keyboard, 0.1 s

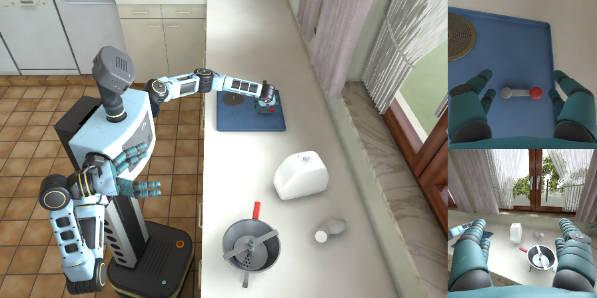R -186 660 542, 92 7 38, 38 7 -92, 112, tips 19 -66 131, 19 66 131, -19 66 131, -19 -66 131. L 241 1122 1379, 12 79 60, 99 -16 1, 94, tips 19 55 131, 19 -55 131, -19 -55 131, -19 54 131. Base. Camera 2124, 1 73 68, 100 -1 0

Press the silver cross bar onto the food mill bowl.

L> f4
